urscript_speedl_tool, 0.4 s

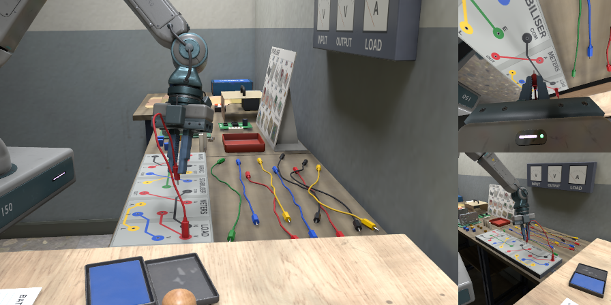R -103 258 843, -11 93 -34, 95 0 -32, 10. Base. Camera 354, 0 26 96, 100 1 0

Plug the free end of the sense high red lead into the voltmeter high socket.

speedl(in_tool([-0.077, -0.014, 0.097, 0.01, -0.34, -0.01]), a=5)
rq_move(255)
set_base([0.000, 0.000, 0.000])
